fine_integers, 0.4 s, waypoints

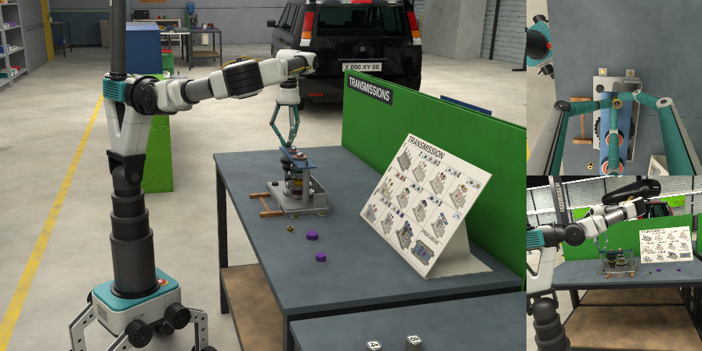R 416 -430 172, -1 0 -100, 54 -84 0, 9, tips 0 -8 197, 18 2 199, -6 2 198. Base. Camera -876 -1722 665, 64 70 -32, 74 -67 0
41572,-43041,17226,-30107,-8897,98,909,0,-833,19734,1850,172,19933,-562,189,19770,0,0,0

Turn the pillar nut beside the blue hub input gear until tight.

41643,-43010,17182,-29982,-9210,77,840,100,-232,19508,-1386,432,18844,1113,-156,19090,-1,16,1
